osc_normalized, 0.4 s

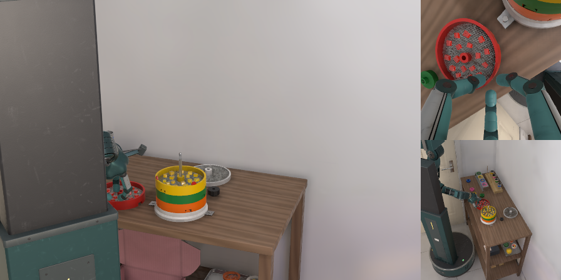R 198 -255 56, 28 -18 -94, -79 52 -33, 20, tips 0 -18 152, 16 9 153, -16 9 152. Base. Camera -1288 316 830, 80 -47 -37, -50 -86 0

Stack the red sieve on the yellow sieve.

[0.000, 0.000, -0.165, 0.000, 0.000, 0.000, 0.69, 0.000, 0.000, 0.000, 0.000, 0.000, 0.000, 0.000, 0.000, 0.000, 0.000, 0.000, 0.000]
